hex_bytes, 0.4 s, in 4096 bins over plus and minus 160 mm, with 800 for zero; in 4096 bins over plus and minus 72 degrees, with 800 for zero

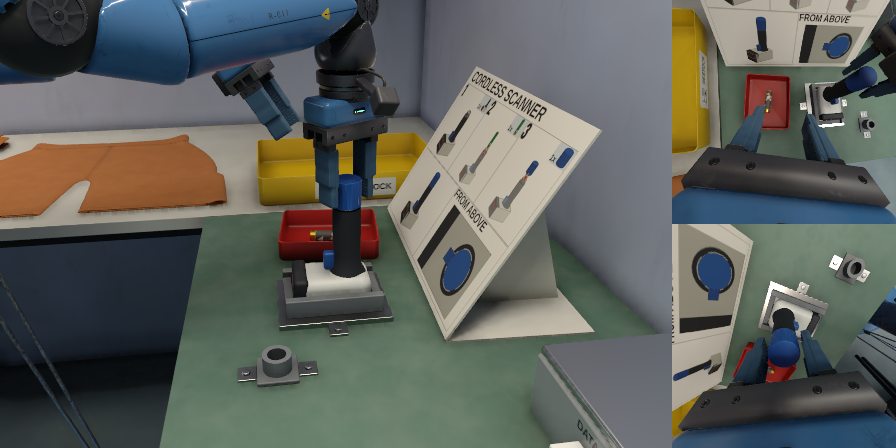R 10 263 676, 0 100 0, -79 0 -62, 47. L -79 212 827, 54 84 -7, -12 0 -99, 54. Base. Camera 427, 0 42 91, 100 1 0

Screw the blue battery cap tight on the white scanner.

7FF7FD8088048017A8EDC8008008008008008006CC800800800
